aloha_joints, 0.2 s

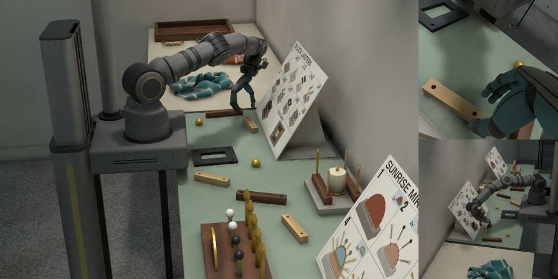R joints -26 73 47 49 -38 99 -121, 397 311 63, 28 -27 -92, -96 -17 -24, 35, tips 12 16 104, 18 63 105, 3 64 105. Torso joints 556. Base. Camera 148 -1623 836, 5 91 -42, 100 -7 -3
[-0.459, 1.279, 0.818, 0.852, -0.661, 1.728, -2.119, 0.43, 0.012, 0.016, 0.104, 0.018, 0.063, 0.105, 0.003, 0.064, 0.105, 0.556, 0.000, 0.000, 0.000]

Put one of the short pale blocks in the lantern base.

[-0.453, 1.285, 0.813, 0.871, -0.666, 1.701, -2.114, 0.43, 0.012, 0.016, 0.104, 0.018, 0.063, 0.105, 0.003, 0.064, 0.105, 0.556, 0.000, 0.000, 0.000]
